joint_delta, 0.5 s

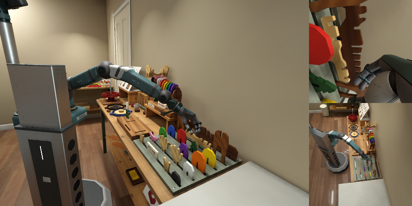R joints 96 57 59 10 -57, -52 -801 919, -55 -39 -74, 58 -81 -1, 24, tips 15 27 124, 24 66 125, 7 67 125. Torso joints 574. Base. Camera -777 -670 1254, 96 11 -26, 12 -99 3

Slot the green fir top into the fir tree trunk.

R501521500475499500t500499500i500500500m500500500 B500500500
